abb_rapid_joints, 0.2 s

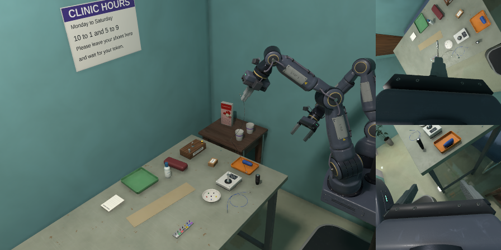R joints -10 27 -15 123 67 38 57, 419 -66 953, 22 72 -65, 89 -42 -16, 110. L joints -37 26 -92 35 22 98 103, 470 433 1380, 42 24 -87, -54 -71 -46, 0. Torso joints 519. Base. Camera -269 1481 1994, 63 -59 -50, -71 -70 -7
T_ROB_R: MoveAbsJ [-10.2,26.7,-15.2,123.3,66.9,38.0,56.9], vmax, fine, tool0;
T_ROB_R: g_MoveTo 110.0;
T_ROB_L: MoveAbsJ [-36.6,26.0,-91.8,35.4,21.9,98.3,102.9], vmax, fine, tool0;
T_ROB_L: g_MoveTo 0.0;
Set_torso [519.5];
Set_base [0.0,0.0,0.0];

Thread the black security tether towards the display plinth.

T_ROB_R: MoveAbsJ [-10.2,26.6,-15.2,123.3,66.9,38.0,56.9], vmax, fine, tool0;
T_ROB_L: MoveAbsJ [-36.7,26.0,-91.9,35.4,21.8,98.2,102.9], vmax, fine, tool0;
Set_base [1.1,-1.2,0.1];
